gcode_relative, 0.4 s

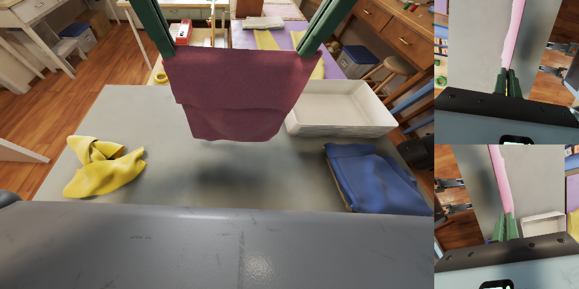R 451 -128 313, 0 21 -98, 100 1 0, 3. L 448 91 310, 0 -24 -97, -100 -2 0, 5. Base. Camera 202 2 428, 51 2 -86, 4 -100 0

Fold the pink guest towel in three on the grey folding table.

T1 G91 G1 X0.0 Y0.0 Z0.0 A0.0 B0.0 C0.0 S0.0
T2 G91 G1 X0.0 Y0.0 Z0.0 A0.0 B0.0 C0.0 S5.8
